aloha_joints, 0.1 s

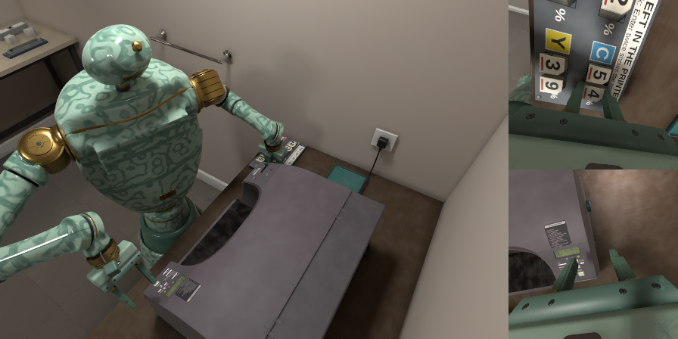R joints 68 58 -61 133 -153 98 19, 460 -195 270, 49 19 -85, 36 -93 0, 60. L joints -43 25 34 127 70 -107 137, 148 466 30, -2 8 -100, 93 36 1, 33. Torso joints 326. Base. Camera 877 -134 1041, -56 38 -74, 58 81 -2
[-0.745, 0.440, 0.589, 2.221, 1.226, -1.874, 2.394, 0.30, 1.193, 1.006, -1.064, 2.330, -2.664, 1.716, 0.327, 0.54, 0.326, 0.000, 0.000, 0.000]

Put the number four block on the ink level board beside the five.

[-0.744, 0.440, 0.589, 2.220, 1.226, -1.874, 2.395, 0.39, 1.193, 1.006, -1.064, 2.330, -2.664, 1.717, 0.327, 0.54, 0.326, 0.000, 0.000, 0.000]
